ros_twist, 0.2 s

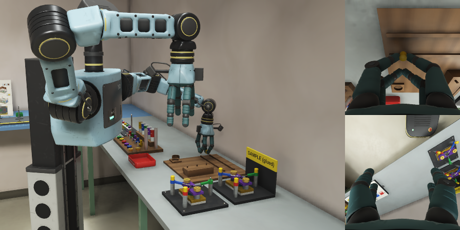R 389 -270 381, 0 0 -100, 0 100 0, 112, tips 19 -66 131, 19 66 131, -19 66 131, -19 -66 131. L 394 506 52, -9 -5 -99, 52 -85 0, 9, tips 18 13 130, 19 -11 130, -19 -6 128, -19 6 128. Base. Camera 509 -1156 566, -16 97 -20, 99 16 1

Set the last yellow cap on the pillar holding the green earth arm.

right_twist: {linear: {x: 0.000, y: 0.000, z: 0.000}, angular: {x: 0.00, y: 0.00, z: 0.00}}
right_gripper: {position: 0.112}
right_thumb: {thumb_x: 0.000, thumb_y: 0.000, thumb_z: 0.000}
right_index: {index_x: 0.000, index_y: 0.000, index_z: 0.000}
right_middle: {middle_x: 0.000, middle_y: 0.000, middle_z: 0.000}
right_ring: {ring_x: 0.000, ring_y: 0.000, ring_z: 0.000}
left_twist: {linear: {x: 0.021, y: -0.225, z: 0.031}, angular: {x: 0.00, y: 0.00, z: 0.00}}
left_gripper: {position: 0.000}
left_thumb: {thumb_x: 0.000, thumb_y: 0.000, thumb_z: 0.000}
left_index: {index_x: 0.000, index_y: 0.000, index_z: 0.000}
left_middle: {middle_x: 0.000, middle_y: 0.000, middle_z: 0.000}
left_ring: {ring_x: 0.000, ring_y: 0.000, ring_z: 0.000}
cmd_vel: {linear: {x: 0.000, y: 0.000}, angular: {z: 0.00}}
